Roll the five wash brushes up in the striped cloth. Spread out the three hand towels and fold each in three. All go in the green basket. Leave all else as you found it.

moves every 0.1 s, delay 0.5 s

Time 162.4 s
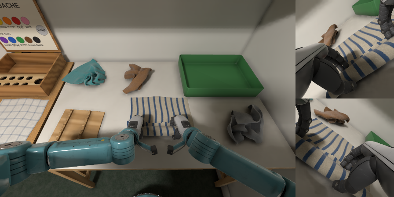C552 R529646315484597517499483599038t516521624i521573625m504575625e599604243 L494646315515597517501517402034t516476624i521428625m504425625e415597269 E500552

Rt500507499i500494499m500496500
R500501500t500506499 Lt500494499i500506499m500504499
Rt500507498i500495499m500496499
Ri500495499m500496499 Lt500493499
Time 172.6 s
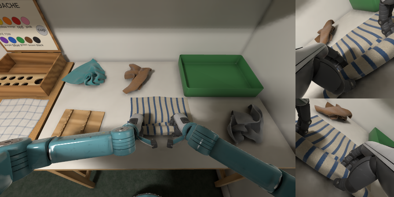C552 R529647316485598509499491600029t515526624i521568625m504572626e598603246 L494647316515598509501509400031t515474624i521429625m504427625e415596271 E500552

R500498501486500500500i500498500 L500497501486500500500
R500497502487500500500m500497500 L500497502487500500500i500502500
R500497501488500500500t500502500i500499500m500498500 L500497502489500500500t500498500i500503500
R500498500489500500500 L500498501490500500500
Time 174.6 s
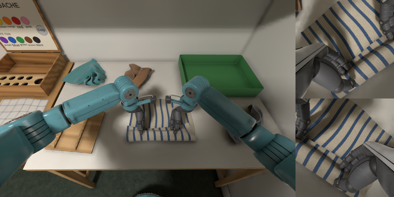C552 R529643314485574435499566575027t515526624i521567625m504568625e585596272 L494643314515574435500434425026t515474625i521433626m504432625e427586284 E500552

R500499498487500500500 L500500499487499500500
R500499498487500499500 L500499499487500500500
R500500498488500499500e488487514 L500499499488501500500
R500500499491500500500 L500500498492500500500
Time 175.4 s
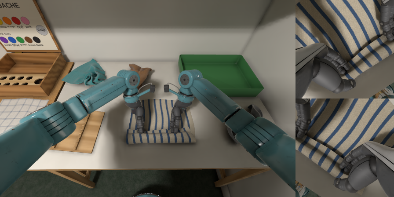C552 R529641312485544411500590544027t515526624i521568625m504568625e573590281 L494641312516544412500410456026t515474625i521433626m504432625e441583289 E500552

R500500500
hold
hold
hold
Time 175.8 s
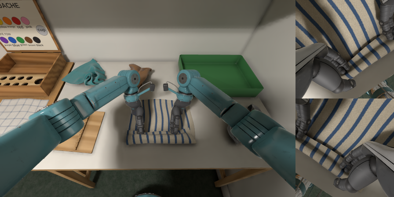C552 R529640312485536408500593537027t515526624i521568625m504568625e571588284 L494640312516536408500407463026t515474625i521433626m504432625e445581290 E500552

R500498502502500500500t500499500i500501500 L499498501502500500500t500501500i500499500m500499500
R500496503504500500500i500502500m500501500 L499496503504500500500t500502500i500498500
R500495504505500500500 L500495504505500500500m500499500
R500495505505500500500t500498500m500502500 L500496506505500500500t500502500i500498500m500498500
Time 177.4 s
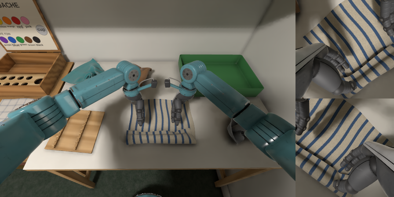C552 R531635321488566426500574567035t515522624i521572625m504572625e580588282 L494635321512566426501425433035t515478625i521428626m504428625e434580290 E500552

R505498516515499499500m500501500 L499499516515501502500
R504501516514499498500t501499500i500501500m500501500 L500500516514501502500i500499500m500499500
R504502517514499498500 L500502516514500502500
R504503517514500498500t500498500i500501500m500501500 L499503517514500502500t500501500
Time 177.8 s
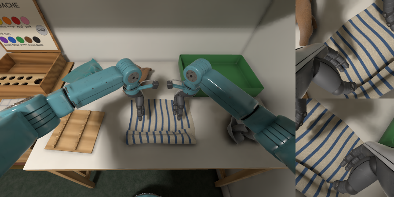C552 R533634328491582444500556583038t515520624i521573625m504573625e585587280 L493634328509582444501443417038t515480625i521426626m504426625e430578291 E500552

R504504517514500498500 L499504517513501502500
R504506518514499498500i500501500 L500505518514501502500t500501500i500499500m500499500
R504507519514499498500 L500507518514500502500
R505508519514500498500m500501500 L500508519514500502500t500501500
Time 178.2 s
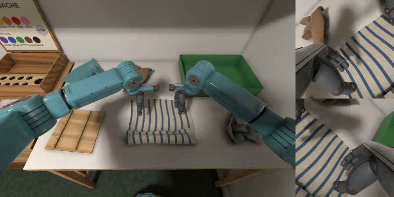C552 R536634336494593463500538593040t515520624i521574625m504575625e589587279 L493634336506593463501463407040t515481625i521425626m504425625e428578291 E500552

R505509519514500498500 L499509520514501502500e504502500
R504509518513499498500 L499509518513501502500
R502505512509499499500 L500505511508500501500
L500503504
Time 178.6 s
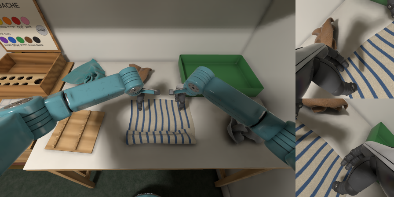C552 R537636344497598482499518598042t515518624i521575625m504575625e591588277 L493636344503598483501483402042t515481625i521424626m504424625e428579290 E500552

R500500500
hold
hold
hold
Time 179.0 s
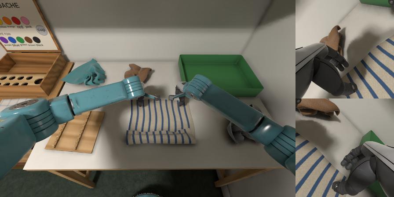C552 R539639352500600500499500600043t515518624i521576625m504576625e590590275 L492639352500600500500500400043t515482625i521424626m504424625e430580290 E500552

R500506499 L500505500
R500512498 L500511500
R500513497 L500513500
R500511498 L500511501
R500510499 L500510501
R500509499 L500509500
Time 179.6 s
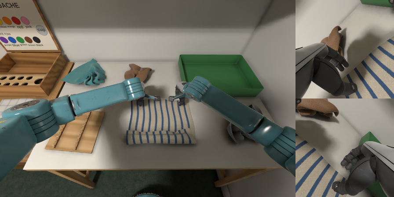C552 R539640353500600503499497600043t515518624i521576625m504576625e591591274 L492640353500600502501502400043t514482625i521424626m504424625e430581289 E500552

R500507499 L500507500
R500505500 L500505500501500500500
R500504500 L500504500
R500503500 L500504500
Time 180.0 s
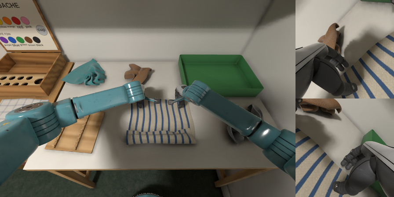C552 R539645352500600503499497600043t515518624i521576625m504576625e590592273 L492645353500600502501502400043t514482625i521424626m504424625e431582288 E500552

Lt501501500
Rt501499501 L499504500
hold
Lt502501500
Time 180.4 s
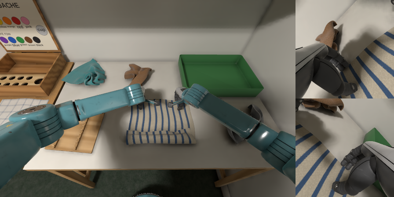C552 R539648352500600503499497600043t515518624i521576625m504576625e589593272 L492648353500600502501502400043t514482625i521424626m504424625e432584288 E500552

R501503500500501500500t501500500i500499500 Lt502500500i500501500
Rt501505500i500496500m500498500 Lt501495500i500504500m500501500
R500503499t501501500i500499500 L499504499t502491499i500507499m500503499
Rt501505500i500498500 Lt502487498i500508498m500504499
Rt501500500i500501500 Lt502490499i500505499
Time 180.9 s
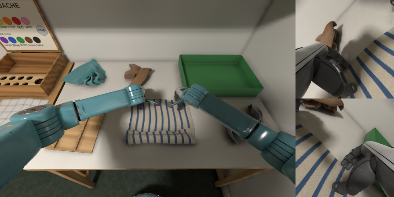C551 R539648352500600503499497600043t515518624i521576625m504576625e589593273 L492648354500600502501502400043t514482624i521424626m504424625e433584288 E500552

Rt501502500i500499500m500498500 Lm500503500
R501503500t501504500i500497500 Lt500498500
Rt501502500i500498500m500498500 L499503500t500498500i500501500m500502500
Rt501504500i500497500 Lm500502500
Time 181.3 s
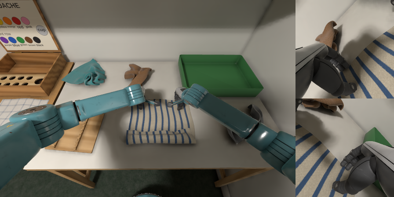C551 R539648352500600502500498600040t514519624i521574625m504575625e589594273 L492648353500600502500502400036t514479624i521429625m504426625e433584288 E500552

R501503499t501511498i500494499m500496499 L499503500t500500501
Rt501501500i500499500m501500500 Lt500499500
Rt501505499i500497499m500498499 L499503499t501496499i500503500m500502500
Rt500499501i500502501m500499501 Li500502500
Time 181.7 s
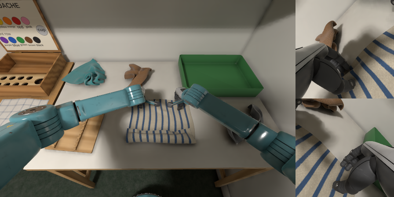C551 R539648352500600502499498600037t515520624i521572625m504573625e589594273 L493648353500600503501503400027t515473623i521433624m504429624e433584288 E500552

Rt500503500i500497500m500499500 Lt500499500i500501500
Rt501509499i500494499m500497500 Lt500501501
Rt500499500i500501500m500499500 Lt500502501i500499501m500499501
Rt500499500i500500501 Lt500498500i500501500m500501500
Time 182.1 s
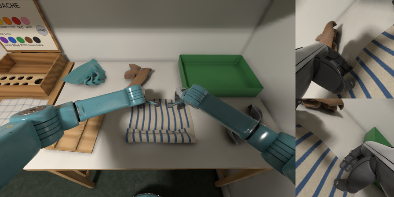C551 R539648352500600502500498600029t515525624i521568625m504571625e589594272 L493648353500600503501503400025t515472623i521433624m504431624e432584288 E500552

R500502499t500496501i500503501m500499500 L499503499t500497500i500502500
Rt500500501i500499500m500499500 Lt501492498i500505498m500503499
Rt500507499i500494498m500497499 L499503499t501490497i500507498m500504499
R501503499t501514497i500490497m500495499 Lt501492498i500505499
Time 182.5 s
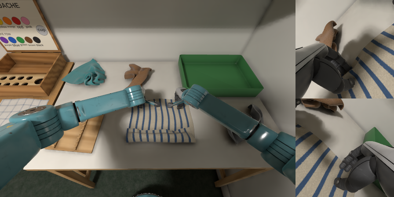C551 R539648352500600502500498600023t515529624i521564625m504569625e589594272 L492648353500600503501503400021t515470623i521435624m504433624e432584288 E500552

Rt500498500i500501500m500499500 Lt500497500i500502500
Rt500493502 Lt500501501i500499501m500500501
Rt499489503 Lt499504502i500498501
Rt499495502i500501501m500499501 Lm500500501
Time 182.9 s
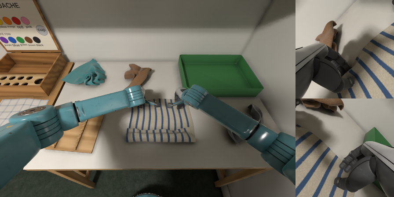C552 R539648351500600503500497600024t515528624i521566626m504568625e589594272 L492648352500600503501503400015t516466622i521438624m504434624e432584287 E500552

Rt500502500i500497500m500499500 L499502499t499504501i500498501
R501503498t501508498i500493499m500497499 Lt500502501i500500501m500501501
Rt500501500i500499500m500499500 Lt500499500i500502500m500502500
Rt500504499i500498499m500499500 L500502499
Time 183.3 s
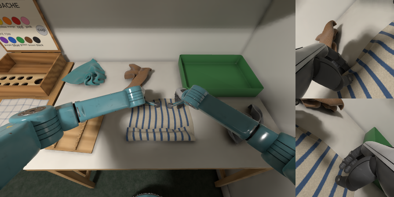C552 R539648351500600503500497600019t515532624i521565625m504566625e589594272 L492648352500600503501503400008t516462622i521441623m504437624e432584287 E500552

R500502499t500506499i500497499m500498500
Rt501512497i499493498m500496499 L500502499t500496499i500503499m500502500
Rt502515495i499491497m500494498 L500502498t500494498i500504499m500503499
Rt501511496
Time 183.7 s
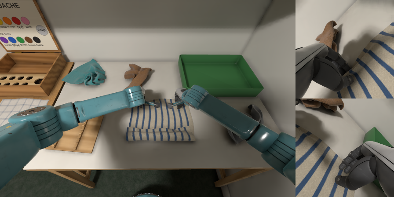C552 R539648351500600503500497600014t516534624i521561625m504564625e589594272 L492648352500600503501503400010t516464623i521440624m504437625e432584287 E500552

R500501499t500508497i500494498m500496499 L499502499t501490497i499507498m500504499
Rt500506498i500495499 Lt501490496i499507497
Rt502511495i500491497m500496499 Lt502486494i499511496m500505499
R500500499 L499502499t502485494i499512496
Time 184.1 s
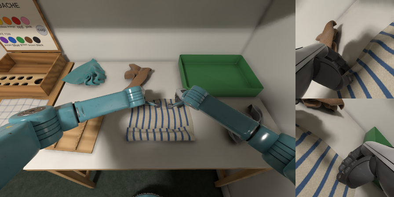C552 R539648351500600503500497600002t516541622i521557623m504561624e590594271 L492648352500600503501503400004t516461622i521443624m504440624e432584287 E500552

Rt502513494i499489496m500496499 Lt503484494m500504499
Rt502513494 L499502498t503483493i500513495
Ri499488495 Li500514494m500505498
R500501499t503514494i500487495m500497499 Lt503483492i499515494
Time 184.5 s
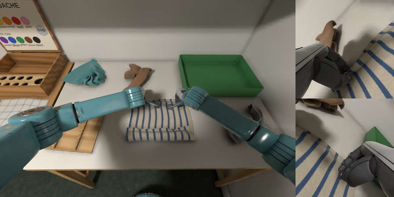C552 R539649350500600503500497600000t516546621i521555623m504556623e590594271 L492648352500600503501503400000t515458621i521444624m504444623e432585287 E500552

hold
Rt500494504i501500502m500500503 L500503498
Rt500495504i500499501
Rt500497503i500497501m500498502 Lt504482493i500516494
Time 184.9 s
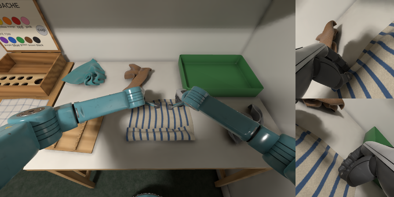C552 R539648350500600503500497600000t515547620i520555624m504553622e590594271 L492648351500600503501503400000t515457622i521444624m504445623e431585287 E500552

Rt500502501i500496500m500496500
Rt500503500i500495499m500495500 Lt503482492
Rt501504500i500494499m500495500 Lt503481491i499517493m501505498
Rt501507498i499493498m501497499 L500503500
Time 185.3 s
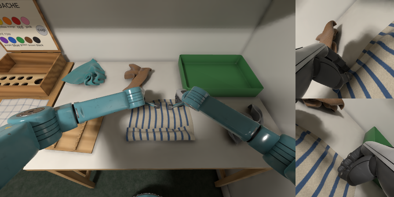C552 R539648350500600503500497600000t515544623i521554625m504553624e590594271 L492648351500600503501503400000t514457622i520444625m504447623e431585287 E500552

Rt502517493i498487495m501495497
Rt503527488i497481491m501491495 Li501517493m500505498
Rt504526488i498481491
hold
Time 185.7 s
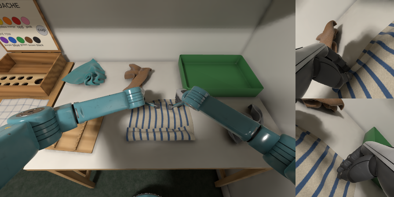C551 R539648350500600503500497600000t514543625i522553626m504550626e590594271 L492648351500600503501503400000t515457622i520444625m504446623e431585287 E500552

Lm500505498
hold
hold
Lt503480491
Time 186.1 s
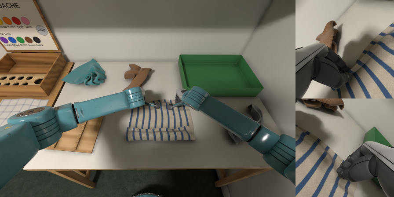C552 R539648350500600503500497600000t514546624i522551626m504548625e590594271 L492648351500600503501503400000t515457622i521444625m504447623e431585287 E500552

R500501500t504523490i498482492m501493496
R500499501498500500500t503512495i499491496m500499498e501496504
R499497502t502500499i499498498m500503499e501495506
R499495502498500500500t501487501i500508501m500508501
R499495502498500500500t501493500i500501499m500504500
R500497503t501490501i500506500m500508501
R500500503t500497500i500501499m500503500
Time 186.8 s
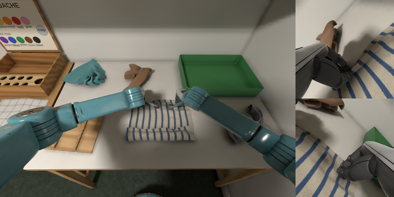C552 R539648350500600503499497600000t514547624i522551626m504548625e590594271 L492648351500600503501503400000t515457622i522445625m504447623e431585287 E500552

R500500503t500493500i500507500m500508500
R499500504t500497500i500503500m500503500
R500500504t500492500i500508500m500508500
R500500503t500497500i500503500m500503500
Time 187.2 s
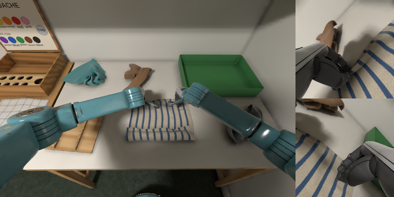C552 R539646350500600500500500600001t515539624i521555626m504554625e590592273 L492648351500600503501503400000t515457622i522445625m504447624e431585287 E500552

R500500503t500492500i500507500m500507500
R500500503t500497500i500503500m500502500
R500500503t500492500i500507500m500507500
R500501503t500497500i500503500m500503500
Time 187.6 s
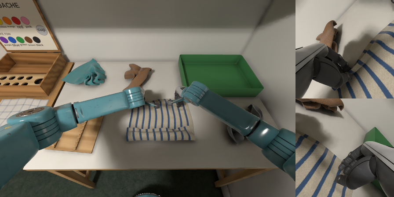C552 R539646352500600500499500600013t515533624i521561625m504561625e589592274 L492648351500600503501503400000t515457622i522445625m504447624e431585287 E500552

R500501504t500493500i500507500m500507500
R501501503t500492500i500508500m500508500
R500502502
R500504500
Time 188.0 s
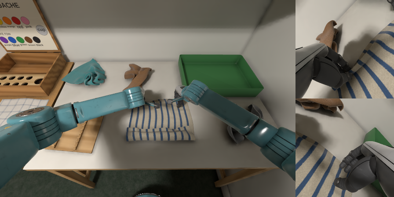C552 R539646353500600500499500600026t515526624i521567625m504567625e589592274 L492648351500600503501503400000t515457622i522445625m504447624e431585287 E500552

R500505500
R500505500
R500505500
R500504500
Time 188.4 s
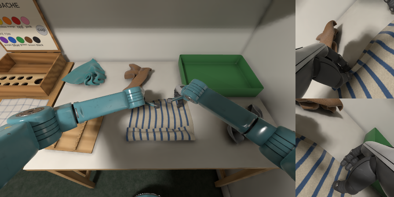C552 R539646354500600500500500600043t515518624i521576625m504576625e588591275 L492648351500600503501503400000t515457622i522445625m504447624e431585287 E500552

R500504500
hold
hold
Rt501503500i500499500
